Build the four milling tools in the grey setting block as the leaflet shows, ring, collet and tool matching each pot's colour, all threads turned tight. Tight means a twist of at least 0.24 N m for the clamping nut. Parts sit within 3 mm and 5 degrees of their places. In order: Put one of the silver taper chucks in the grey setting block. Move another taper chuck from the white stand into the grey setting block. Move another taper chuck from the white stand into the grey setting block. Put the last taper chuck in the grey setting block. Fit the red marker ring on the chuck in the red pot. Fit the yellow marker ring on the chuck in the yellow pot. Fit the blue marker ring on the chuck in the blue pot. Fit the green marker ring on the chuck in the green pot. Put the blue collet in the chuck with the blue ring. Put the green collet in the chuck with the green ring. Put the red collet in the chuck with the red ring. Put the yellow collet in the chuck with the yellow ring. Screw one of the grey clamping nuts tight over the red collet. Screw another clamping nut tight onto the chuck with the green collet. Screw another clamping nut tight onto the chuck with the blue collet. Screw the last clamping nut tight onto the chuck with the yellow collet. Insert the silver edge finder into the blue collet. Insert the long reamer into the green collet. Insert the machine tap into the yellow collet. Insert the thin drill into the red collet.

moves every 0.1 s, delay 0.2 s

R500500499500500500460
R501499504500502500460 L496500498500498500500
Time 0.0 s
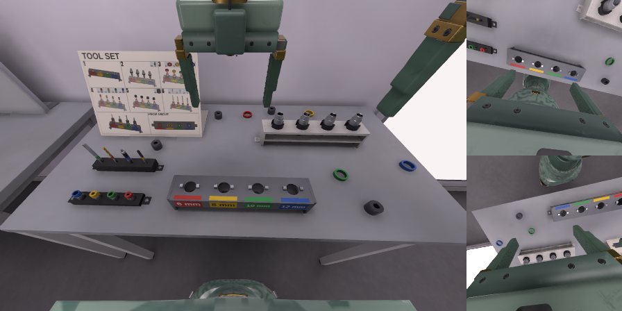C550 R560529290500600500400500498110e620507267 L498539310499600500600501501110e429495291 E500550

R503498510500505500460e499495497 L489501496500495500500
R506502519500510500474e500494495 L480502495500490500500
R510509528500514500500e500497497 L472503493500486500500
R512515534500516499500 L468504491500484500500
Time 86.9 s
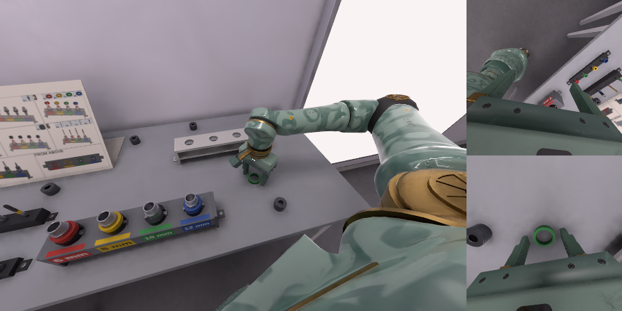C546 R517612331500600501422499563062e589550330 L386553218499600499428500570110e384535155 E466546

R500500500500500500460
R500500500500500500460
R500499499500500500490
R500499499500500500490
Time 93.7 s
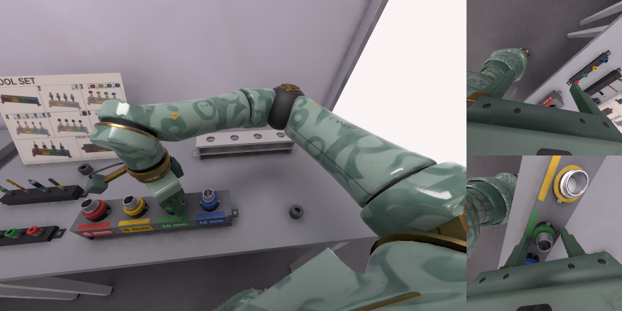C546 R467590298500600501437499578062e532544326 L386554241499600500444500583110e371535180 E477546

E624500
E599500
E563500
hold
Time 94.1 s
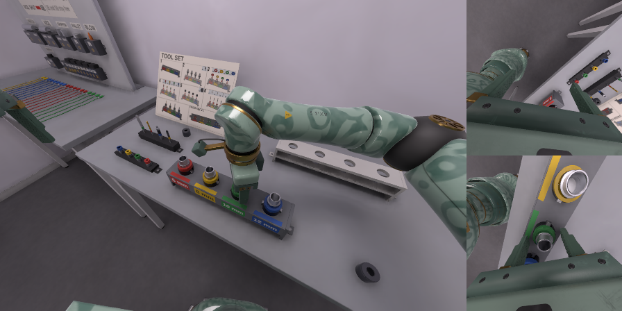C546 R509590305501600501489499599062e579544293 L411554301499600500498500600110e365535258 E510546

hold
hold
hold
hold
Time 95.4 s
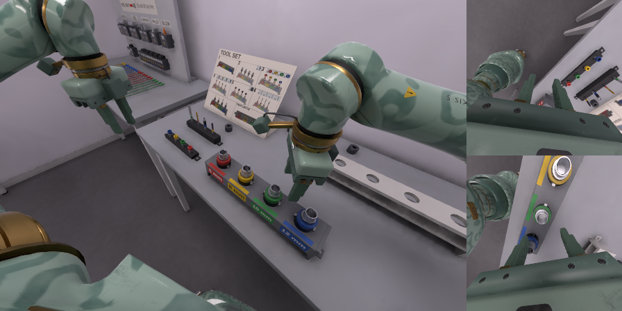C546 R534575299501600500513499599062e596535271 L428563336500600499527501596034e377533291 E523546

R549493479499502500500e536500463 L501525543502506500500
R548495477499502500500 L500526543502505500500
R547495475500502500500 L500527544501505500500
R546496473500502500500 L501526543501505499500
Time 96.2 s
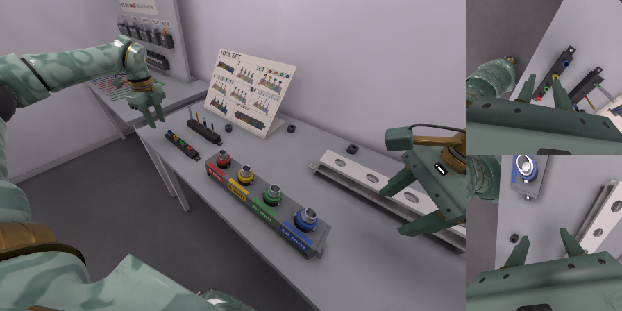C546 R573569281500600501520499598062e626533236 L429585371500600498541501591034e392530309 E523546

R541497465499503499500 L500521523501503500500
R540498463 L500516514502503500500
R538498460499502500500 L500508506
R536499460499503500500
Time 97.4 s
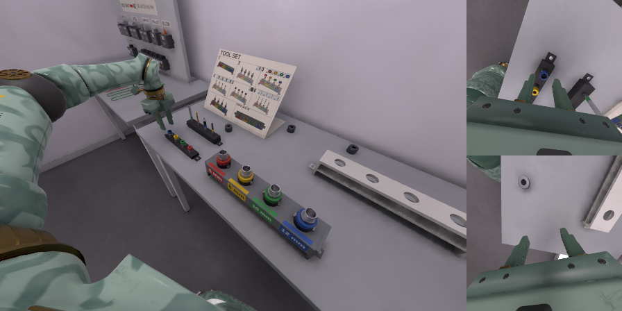C546 R613568243500600501528499596062e628539177 L429598386500600500548500588034e404535319 E523546

hold
hold
hold
R500500499 L500499499
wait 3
L501506500
L501512499
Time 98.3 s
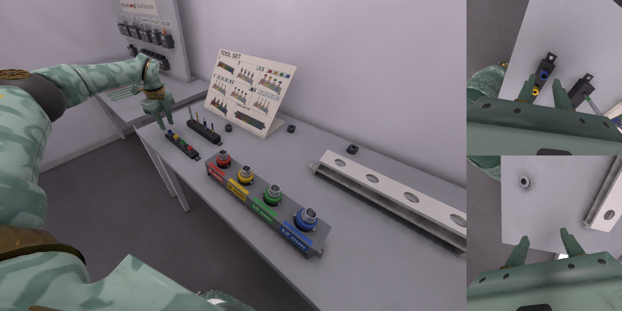C546 R613568243501600501528499596062e628539177 L429598386500600500548500588034e404535319 E523546

L501516499
L500515500
L500510500
L500504500
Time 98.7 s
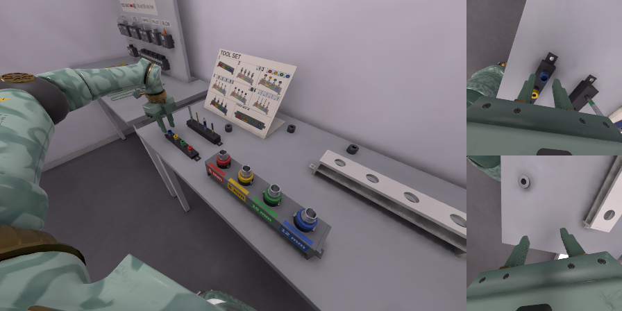C546 R613568242501600501528499596062e628539177 L430602386500600500548500588034e405537319 E523546

R500499499 L500501499
hold
hold
L500499500500500500465
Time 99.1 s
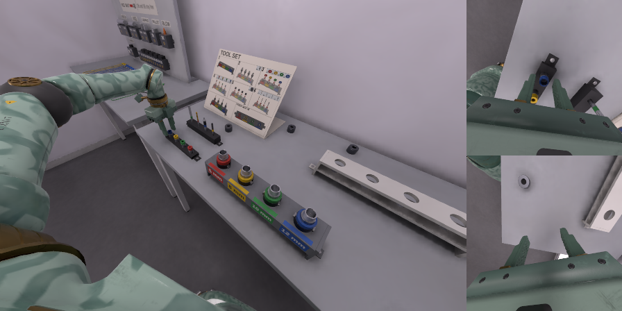C546 R613568242501600501528499596062e628539176 L430605386500600500548500588034e405538319 E523546

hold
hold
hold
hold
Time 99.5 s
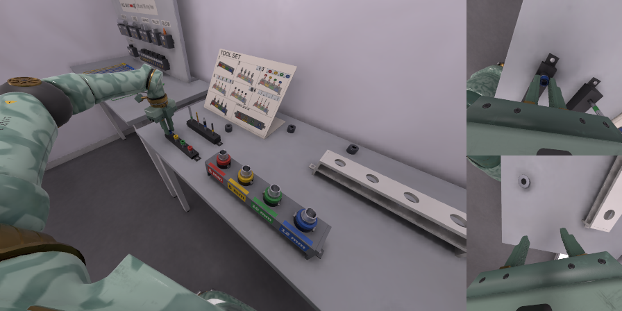C546 R613568242501600501528499596062e628539176 L430605386500600500548500588017e405538319 E523546

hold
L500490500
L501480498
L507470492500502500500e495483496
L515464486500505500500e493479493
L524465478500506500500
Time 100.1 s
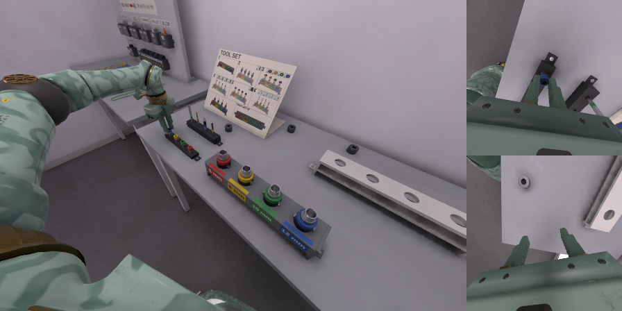C546 R613568242501600501528499596062e628539176 L430603386500600500548500588018e404536319 E523546

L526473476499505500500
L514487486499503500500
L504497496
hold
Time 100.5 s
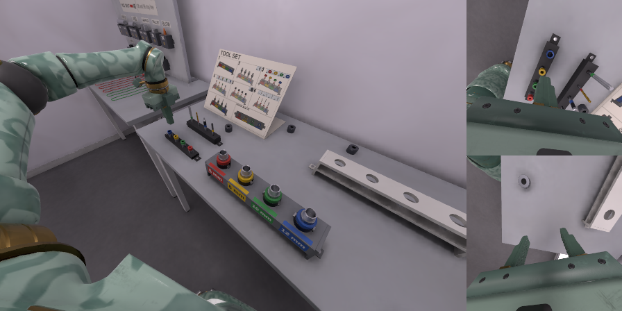C546 R613568243501600501528499596062e628539177 L438589379500600501554499584000e401529316 E523546

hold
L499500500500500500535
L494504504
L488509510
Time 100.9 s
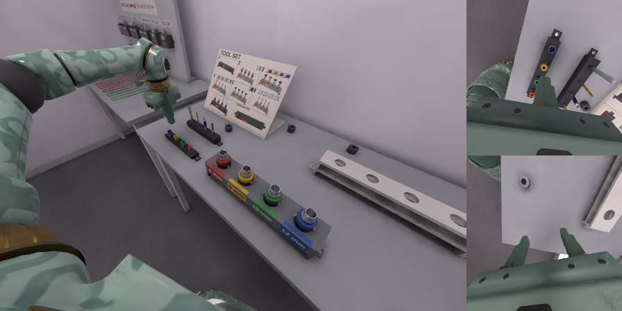C546 R613568242501600501528499596062e628539176 L440587377500600500555500583000e401529316 E523546

L482516516
L479520519
L482519515
L489515509
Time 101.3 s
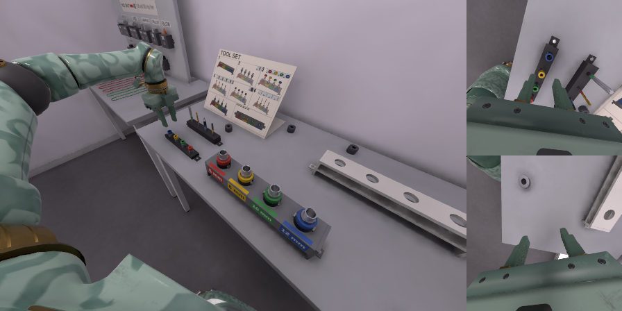C546 R613568242501600501528499596062e628539176 L436590380500600500555500583035e402531317 E523546

L495508504
hold
hold
hold
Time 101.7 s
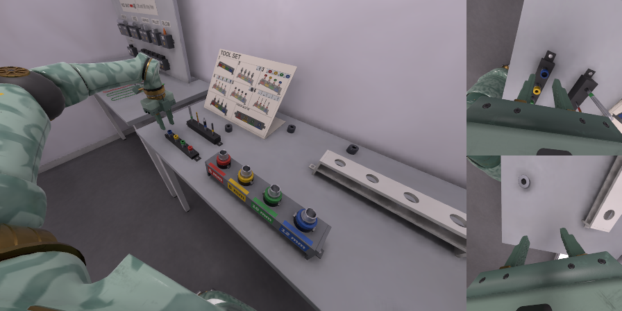C546 R613568242501600501528499596062e628539176 L430598386500600499555500583035e405534319 E523546

L500506500
L500513500
L499516500500500501500
L499515500
L500509499
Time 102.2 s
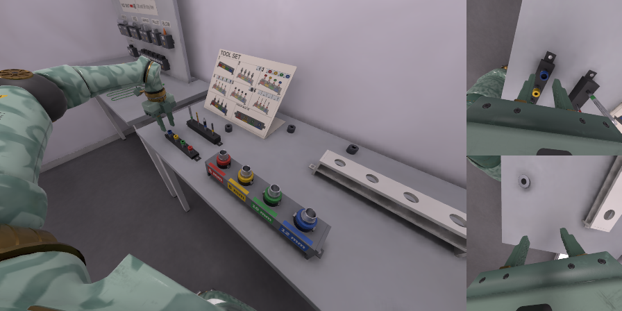C546 R613568242501600501528499596062e628539177 L430601386500600500555500583035e405535319 E523546

L500504499
L500501500
hold
hold
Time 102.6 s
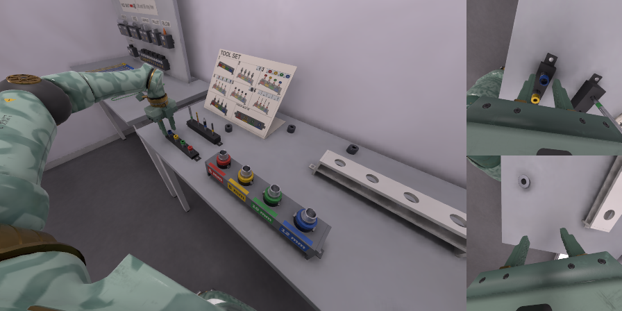C546 R613568242501600501528499596062e628539176 L430605386499600500555500583035e405537319 E523546

L500499499500500500465
hold
hold
hold
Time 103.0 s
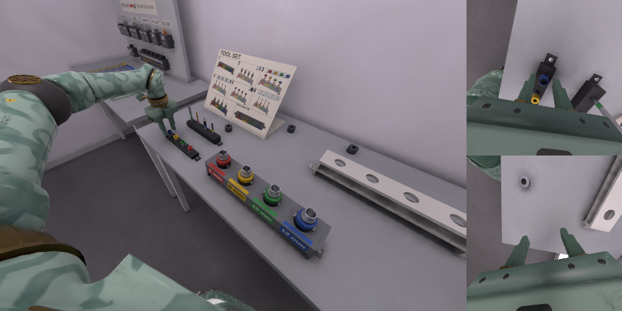C546 R613568242501600501528499596062e628539176 L430605386499600500555500583034e405537319 E523546

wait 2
L500490500
L501480499
L507470493500502500500
L515464485500504500500
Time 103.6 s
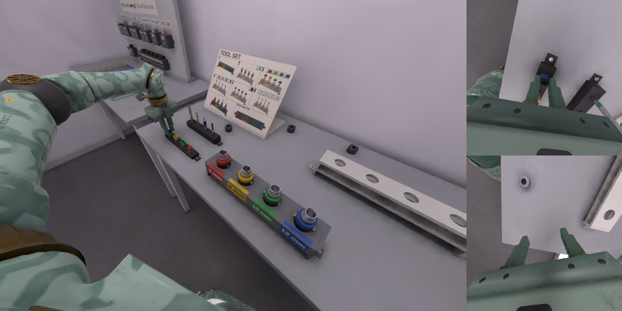C546 R613568242501600501528499596062e628539176 L430604386499600500555500583017e405537319 E523546

L524465477500505500500
L531470472500506500500
L535474468499506499500
L536477466499506499500
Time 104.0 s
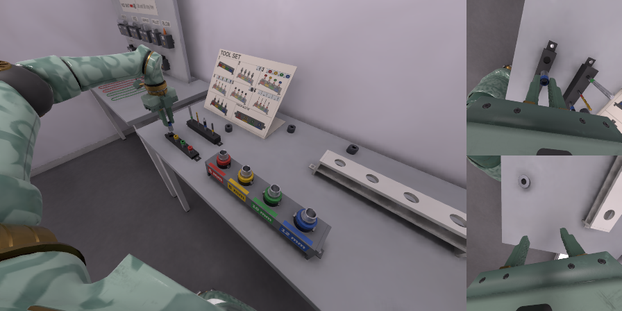C546 R613568242501600501528499596062e628539176 L434592382499600501558500581017e402530316 E523546

L538479465499506500500
L538481465499506500500
L539483465499506500500
L539484465499505499500
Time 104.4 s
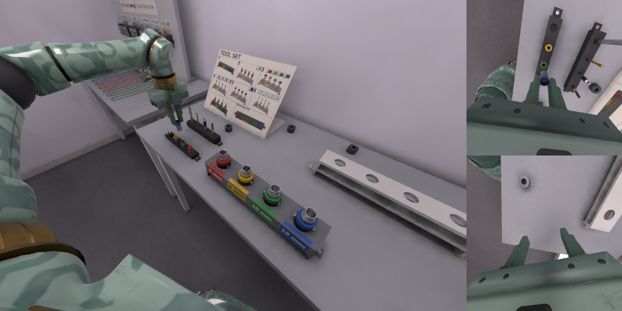C546 R613568242501600501528499596062e628539177 L451580367499600501566500575017e400526315 E523546

L539486463499505499500
L539487464499506500500
L540487464500506500500
L540488463500506500500
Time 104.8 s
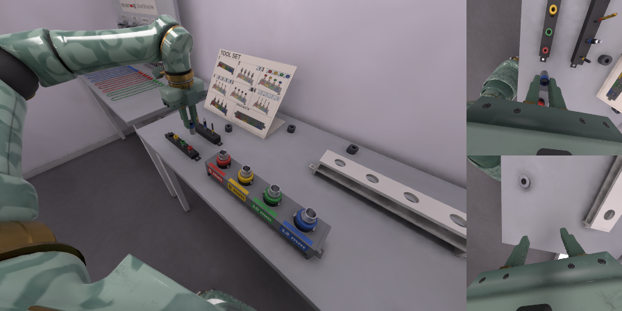C546 R613568242501600501528499596062e628539177 L467574352500600501572500570017e404522316 E523546

L540488463499506499500e525487507
L540489463499506499500
L539490464499506499500
L539492464499506500500
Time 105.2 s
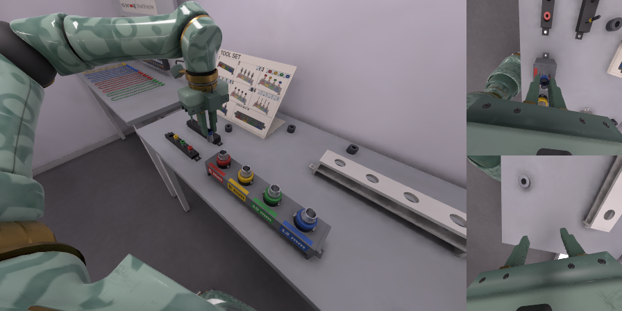C546 R613568242501600501528499596062e628539177 L484569337499600501578500563017e414517319 E523546

L540493463500506500500
L540493463500505499500
L540493463499505499500
L540494463499506499500
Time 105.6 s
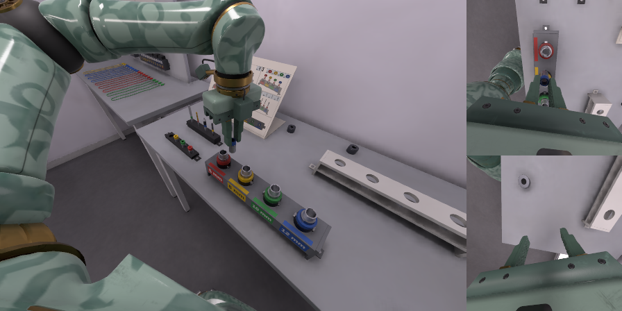C546 R613568242501600501528499596062e628539176 L501565322499600501583501556017e429513322 E523546

L541496463500506499500
L541498463500506500500
L541500462499506500500
L540502463499506499500
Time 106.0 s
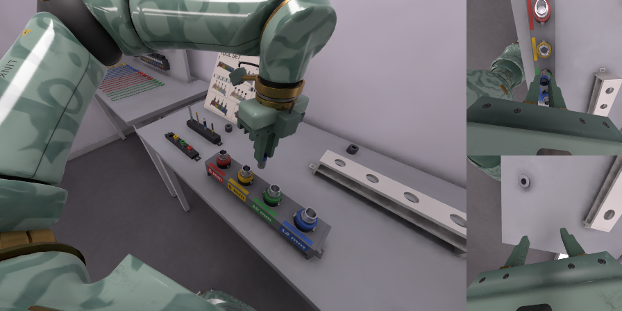C546 R613568242501600501528499596062e628539177 L515563308499600501587500550017e447510323 E523546

L536506466500505499500
L532510470500505499500
L522514480499504499500
L512514489
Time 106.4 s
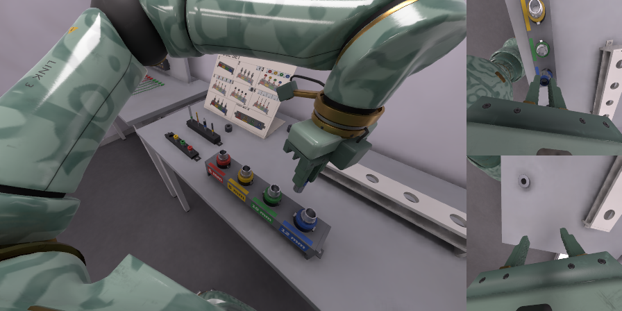C546 R613568242501600501528499596062e628539177 L534564292498600501591501542017e467509318 E523546

L505509495500501499500
hold
L500500499
hold
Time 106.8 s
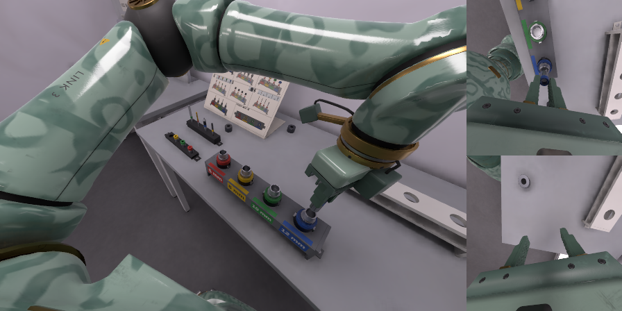C546 R613568242501600501528499596062e628539176 L541569286499600501593500538017e475512316 E523546

hold
hold
L499499500
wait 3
L500506500
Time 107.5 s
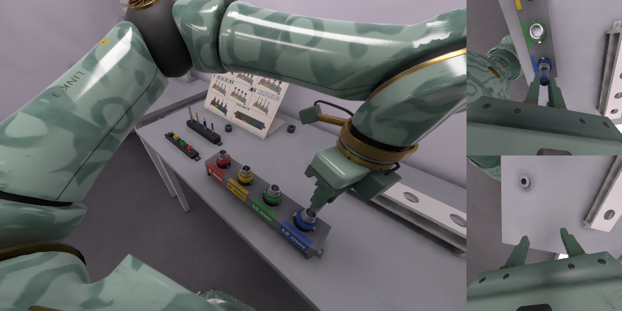C546 R613568242501600501528499596062e628539176 L540569286500600501593500538017e475512316 E523546

L500513500
L499513499499500500500
L499510499
L500507500
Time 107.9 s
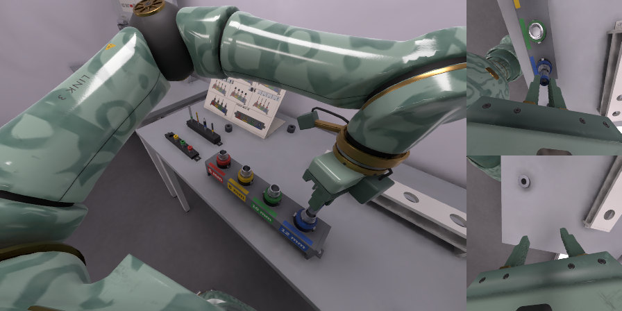C546 R613568242501600501528499596062e628539176 L541573286499600501593500538017e475514317 E523546

L500508500
L499511499
L499513499
L500512500
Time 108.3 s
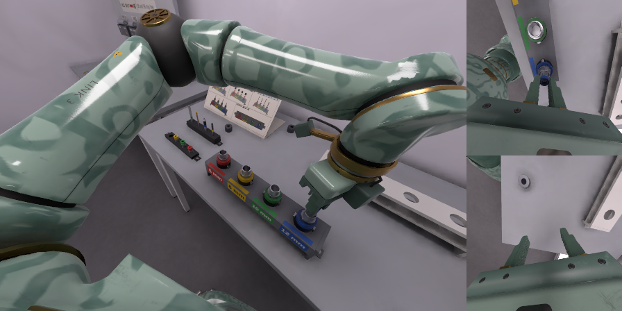C546 R613568242501600501528499596062e628539177 L540577286499600500593500538017e476516318 E523546

L499510500
L499507500
L499504500
hold
